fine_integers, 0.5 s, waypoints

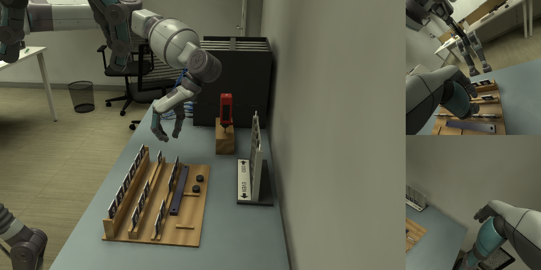R 605 -339 1338, 0 0 -100, 100 0 0, 119, tips 21 -14 152, 30 130 154, 6 130 155. L 619 209 934, 1 -1 -100, 92 40 0, 14, tips 21 -41 153, 30 -75 155, 5 -75 155. Base. Camera 808 -720 1433, -7 88 -47, 100 8 0
60484,-33877,133847,22210,22212,-55,11900,2130,-1357,15191,2993,12958,15361,575,13026,15452,61946,20890,93436,17176,26118,-117,1431,2104,-4053,15332,2982,-7517,15455,546,-7531,15463,0,0,0

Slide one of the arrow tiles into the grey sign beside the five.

60516,-33867,133959,22204,22207,-39,11900,2125,-1353,15192,2996,12954,15362,572,13023,15453,57851,21704,89996,22155,22259,130,1455,2116,-4009,15314,2982,-7565,15470,547,-7538,15460,17,-2,-1
